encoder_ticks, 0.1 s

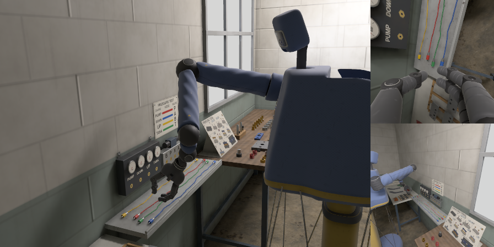R joints 106 -12 -118 113 -77 -27 30, 634 216 164, 59 0 -81, -80 -11 -58, 20, tips 0 -22 176, 15 20 178, -15 20 178. Torso joints 821. Base. Camera -99 1441 841, 42 -88 -24, -91 -42 -4
3248,1908,708,3328,1177,1737,2390,20,0,-22,176,15,20,178,-15,20,178,821,0,0,2048

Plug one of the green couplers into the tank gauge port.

3241,1901,702,3328,1173,1727,2415,20,0,-22,176,15,21,178,-15,21,178,821,0,0,2048
